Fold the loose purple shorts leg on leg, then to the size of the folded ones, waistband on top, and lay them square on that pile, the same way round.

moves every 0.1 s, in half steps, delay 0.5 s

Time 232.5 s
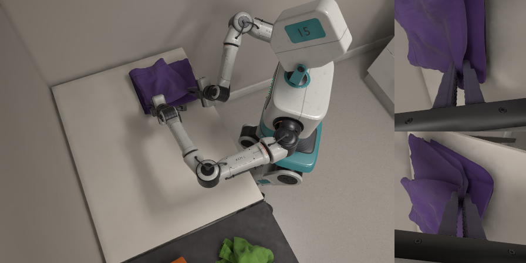C563 R513850488452571552530568433009e563765516 L471850468468570563529571436011e531796361

R505502491503502501500 L503502496505504502500
R505502491503504501500 L503502496
R503502492503504501500 L503502496503502501500
hold
L500500500
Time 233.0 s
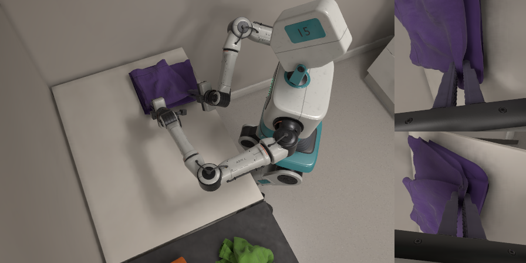C563 R514851485453568556526572435009e562767509 L471851467468566568525575439011e533798358

hold
L500500500
hold
hold
hold
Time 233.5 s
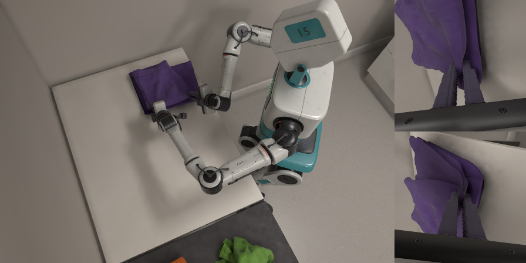C563 R515852483454566559524573436009e562768506 L471851466469564570523577440011e533799356

L502502499
hold
hold
L500500500
hold
R502500499500500500508 L500500500500500500510
R501498502 L499498503500500500508
R499496503500500500516 L500496504500500500515
R498494505 L498492505
R498492505 L498492505
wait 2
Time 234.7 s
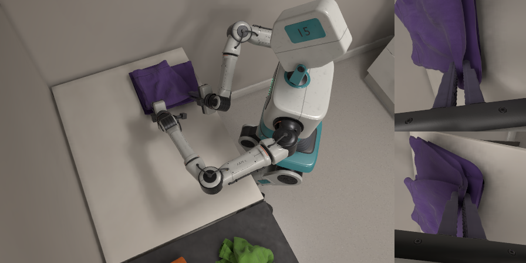C563 R515852483454567558524573436009e562768506 L471852466469564570523577440011e533799356

R501500497 L502500495
R503500492 L504500489
R507498486 L507498486
R509498482 L509498482
R508496480 L509498478
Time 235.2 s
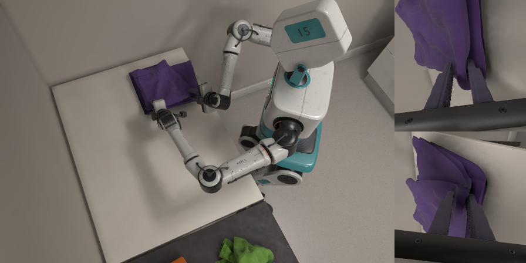C563 R515850484454567558524573436025e562767508 L471850467469564570523577440026e533799357

R508496480500500500503 L511496477500500500503
R508494480 L511492477
R509490482500500500504 L510490480
R507486483 L508486480
R507484486500500500505e498506496 L507484483500500500504
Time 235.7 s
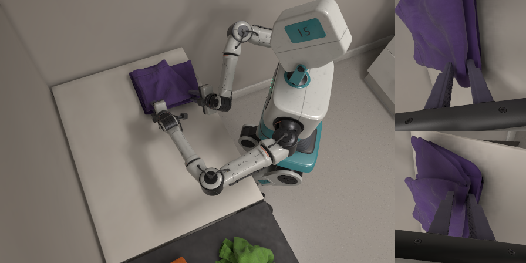C563 R516850481454567558524573436025e562767505 L473850463469564570523577440026e535798353

R506484488 L505484487
R503488492 L505486491
R502492495 L504492494
hold
hold
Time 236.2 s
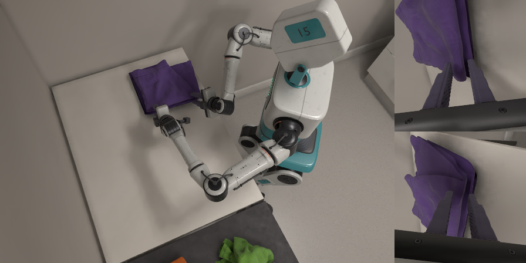C563 R518848476454567558524573436029e562767502 L475848458469564570523577440029e538797348

hold
hold
R494492510497500499500 L497492504497502499500
R488484521493500499503 L495486509496502495500
R486480531488502499500 L494480512495502494500
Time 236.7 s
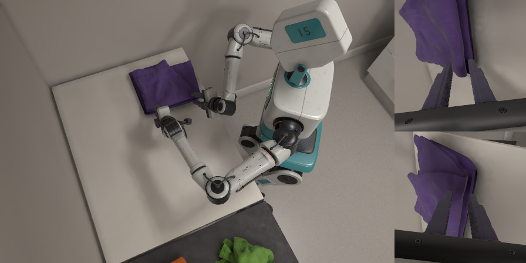C563 R519845474454567558524573436030e562767501 L476845456469564570523577440030e539796346

R484478536488502497500 L493480512493502495503
R480474541485502496500 L491474513491504495500
R476472547483502497500 L490472516490504494504
R475474550482502495500 L489468519490504494500
R474476552480502496504 L489466519489504492506
R472480558479504497500 L487464519489504492500e476468547
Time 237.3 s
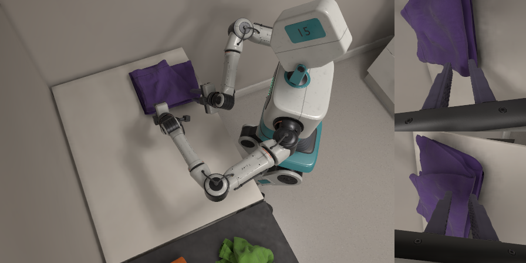C563 R517842478454570555524570433033e563764508 L476842457472567569524574438030e537794349

R471486560479504497500 L488464521489504492500
R471490560477504498500 L488464521489504492500
R471492560476506500503 L485462520488504493503
R470492563476506500500 L488460521487504491500
R471494560476506500500 L488462521489504490500
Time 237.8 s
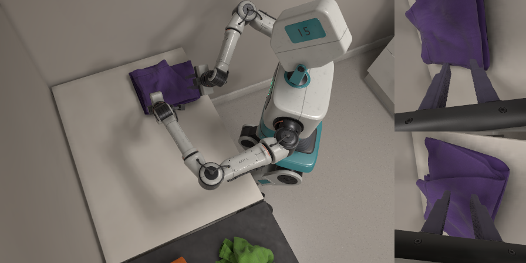C563 R511835491458580544526557422037e568760528 L473834462479574563526567430036e531789358

R473496559478506500500 L487464519489504492500
R474496557479506501503 L488466517490504494503
R475496554480506501500 L488468517490504494500
R478498551482506500500 L488470517490502494500
R480498545483504501500 L490472516491502495500
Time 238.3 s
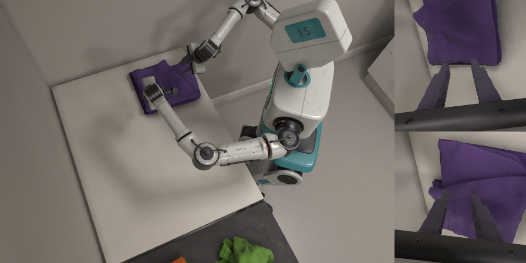C563 R502832510461589524522535409040e578763551 L469823468489583554529555422039e526779378

R484500541485504501500 L491476513491502495500
R485498534487504500500 L489480510494502496500
R488498526489502501500 L495486507495500498500
R493500514 L498492501497500499500
Le511494532
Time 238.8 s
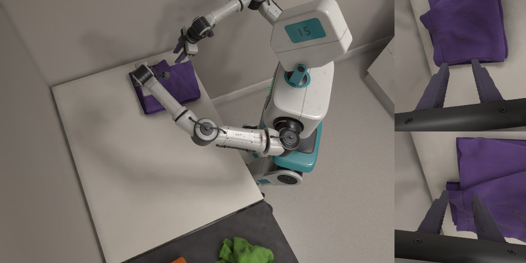C563 R496831523462592510517518403043e583768559 L466814472496588548529546416042e525773395

R499500498
L498498501
hold
hold
R496500491 L497504508501498502500e493504490
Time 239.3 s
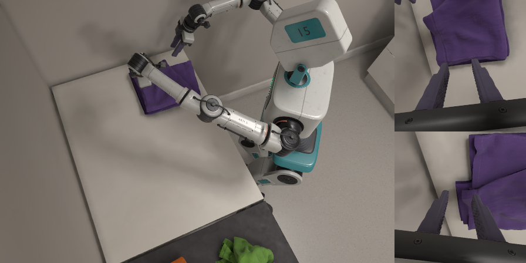C563 R493831532462592501515507401043e586771563 L465810475501590543529541414042e531768416

R491500482499500503495 L494506516504498503496
R489502477 L492506520507498505500
R488502475500500504500 L492508524508498507495
R484504470501498506500 L491514527508496507495
R483506468499498507495 L492518530510496506500
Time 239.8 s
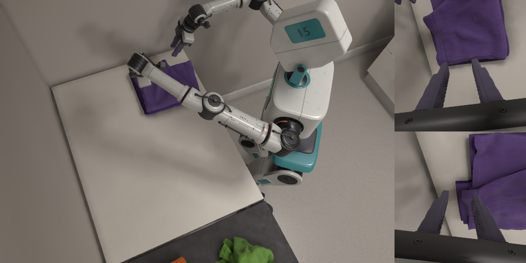C563 R492831531462592501515507401043e586771562 L465810476500590543529541414042e531768415

R483508468498498505500 L491524531511496508495
R484510468498498505495 L489528532511496510500
R484514470499498507500 L489534532512496512495
R484516472499498507495 L489538532512496512500
R485518474497498508500 L488542530511496510495
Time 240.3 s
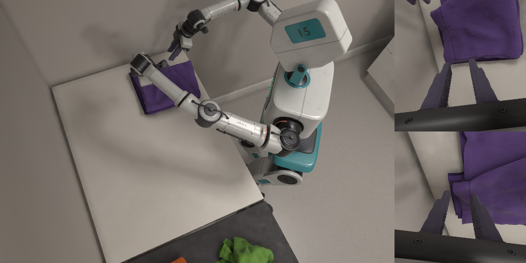C563 R488832524457591500515507401033e583772560 L462813482493587549529549418033e528771408

R487520477497498508495 L487544528513496509500
R490522483499498507500 L489548528514496511495
R489522485500498509495 L489548523512496512500
R490522489499500507500 L491548522511496510496
R495524494498500505497 L492548520511496510500
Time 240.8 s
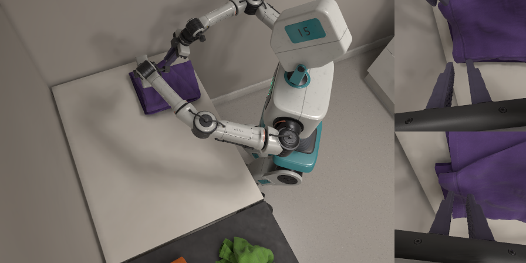C563 R484835515452588498517507402023e580774557 L459823491483580558527560425018e525779401

R496526495500498504500 L493548517511496508497
R497528499499498503497 L493546514508496507500
R497530499 L494546512504498505500
R497530504500500500497 L496546511
R498528501 L495540509
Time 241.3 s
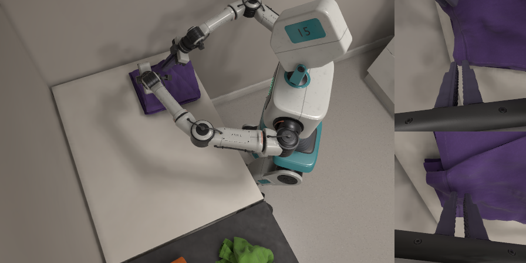C563 R481841512447585497517507402009e579777557 L457835497474571565523570432008e524787398

R499524503 L495534504
R498512505 L497518504
R499504507 L498508505
R500504509 L496502506
R499504512 L495502509
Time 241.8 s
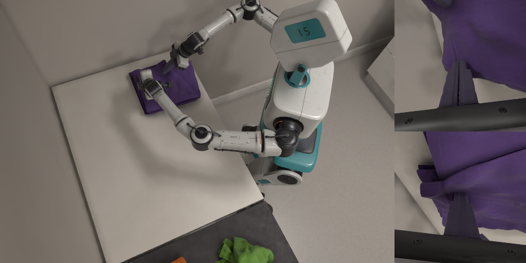C563 R480850512445584496518507402000e578782557 L455848501470567568521574437000e525797399

R498502514 L494500512
R499502516 L493502512
R499502516 L492502511
R498502514 L494502510
R498502510 L495500507
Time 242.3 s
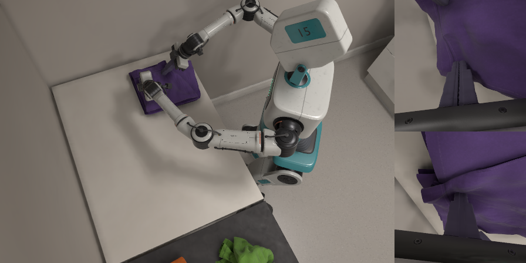C563 R480851513445584496518507402000e579783557 L454851502470567568521574437000e526799401

R499500507 L496500506
R499496507 L498494505
R499488507 L498486505
R499480507 L497478504
R501476506 L497474504
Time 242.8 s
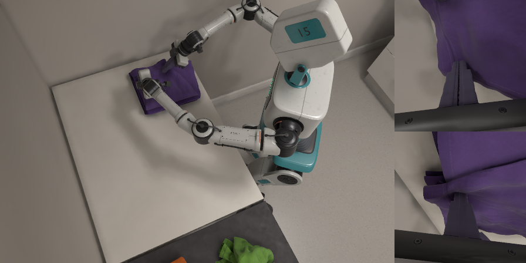C563 R480851517445584496518507402000e580783559 L453851505470567568522574437000e527799407

R501474506 L497472504
R501474506 L498472505
R501478506 L499476503
R500484504 L499484503
R498490501 L498490501
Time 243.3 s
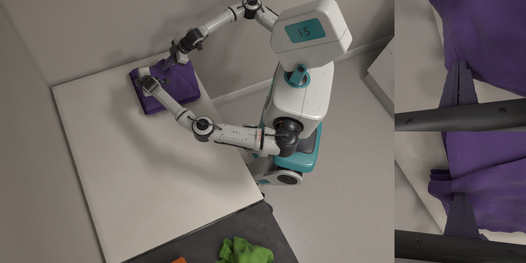C563 R480847519446584496518507402000e581782559 L452847506470567568521574436000e527797408

Re499492498 L501496502
L500500500
hold
R501502502
R497502508 L498500505501498502500
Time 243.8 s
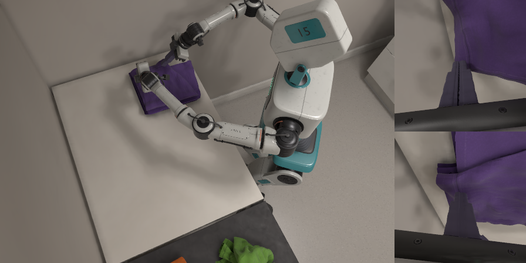C563 R480842520445584496518507402000e582779560 L452841507470567568522574436000e527794409

R495500518499500503500 L494500512500496504500
R494500525495500504500 L493502514498494505500
R493502528495500504500 L492500515499492507500
R492504524495500504500 L491502513500490509500
R494506516495500504500 L493504512500490509500
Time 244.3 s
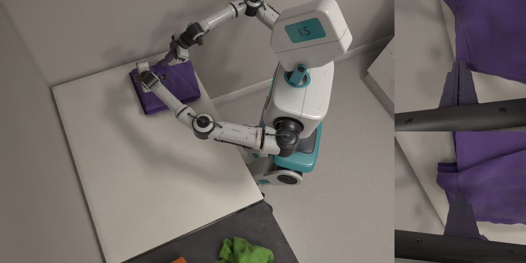C563 R480842520445584496518507402000e582779560 L452841507469567568522574437000e527794409

R496514511 L495512509
R498524505 L498522505
R496534502 L498536501
R498538501 L498540501
R500536500 L499538503
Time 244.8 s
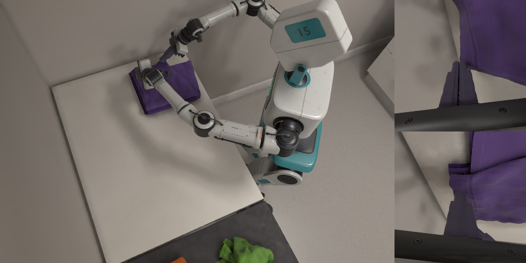C563 R478843527442581493518504402000e585781563 L449842511459564565521576438000e527793412

R499530498 L498530501
R500520500 L499518498
hold
hold
hold
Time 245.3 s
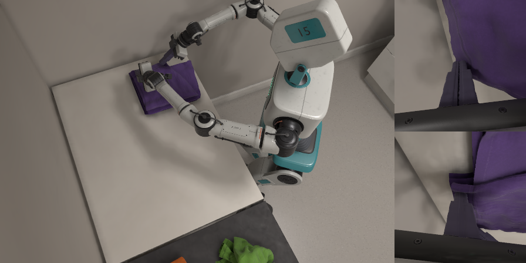C563 R477851527442581493518504402000e584785563 L449850512459564565521576438000e529798415

R501488502 L501486497
R503470501 L502466495
R504456498 L502448490
R507450497 L506442488
R510448497501500497500 L507442483496500497500
R513450498501500493519 L510448480493502495521
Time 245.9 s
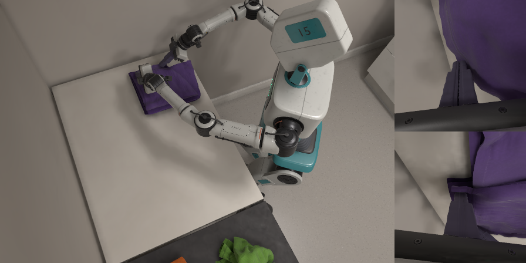C563 R477853527442581492518504402000e584786563 L449852512459564565521576438000e529799415

R514450498501500488500 L513448476491504491500
R518452496502500486533 L515448471490506489534
R523450493503500483500 L517448465490506489500
R526450494505502482540 L519448460489506487532
R530450492505502482531 L518450454489506487500
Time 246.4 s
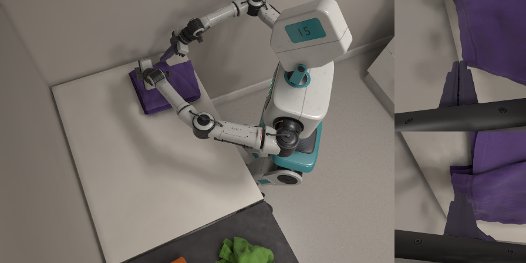C563 R479842527442581493518504402000e586781564 L450839509459565564522575437000e526791409

R532454493502500481523 L518452449488506488513
R536458492502500481500e496464482 L521458446488506488500
R538462491503500483513 L522462443489506487513
R538466491505500482500 L523468440489506487500
R538470491503502483511 L520472440490506489511
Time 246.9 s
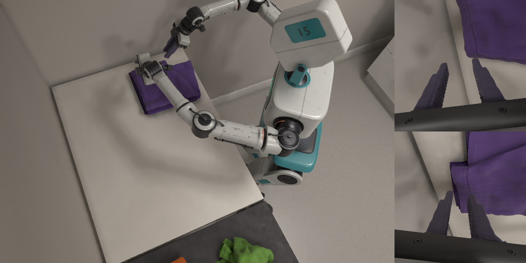C563 R485828526454589495517504402038e584773561 L454825500468574559525566430049e525781404

R538476491503502483500 L521482441490506489500
R536482492502500486509 L521486441490504489509
R533488491503500488500 L518490445491504491500
R532492493503500488506 L516492450492504493505
R528496493502500490500 L515496457493504495500
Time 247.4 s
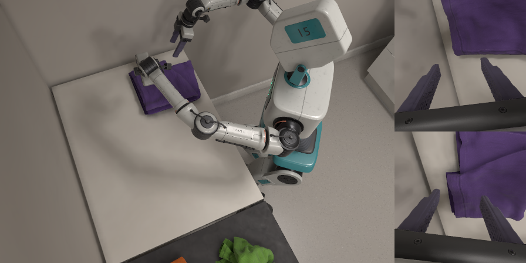C563 R496816523471596498518504402084e582763556 L460813483481584551528555421084e526772397

R522498494501500493500 L512500465495504494500
R513498498500500496500 L507502481
hold
hold
hold
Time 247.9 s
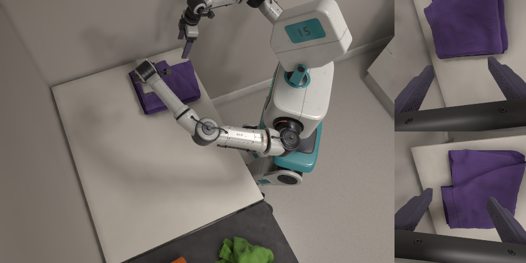C563 R505812521483599501518504402100e582760554 L465809468490589545529546416100e526770389

hold
hold
hold
hold
hold
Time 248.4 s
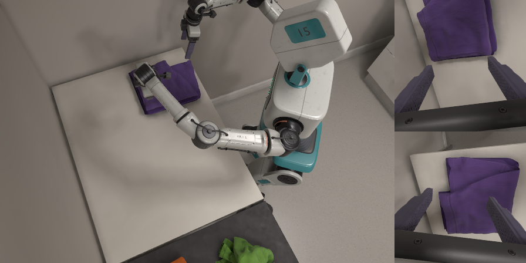C563 R507812520485599501518504402100e582760554 L467809465493589544529544415100e526770388

hold
hold
hold
hold
hold
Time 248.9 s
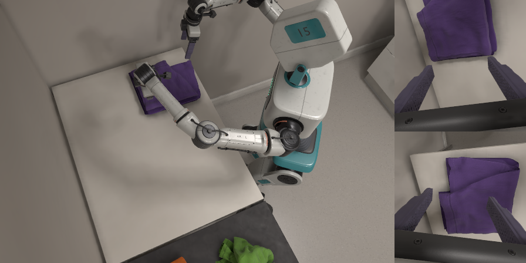C563 R507812521485599501518504402100e582760554 L467809465493590544529544415100e526770388

hold
hold
hold
hold
hold
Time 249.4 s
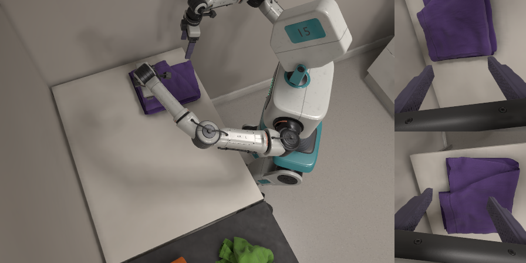C563 R507812520485599501518504402100e582760554 L467809465493590544529544415100e526770388

done
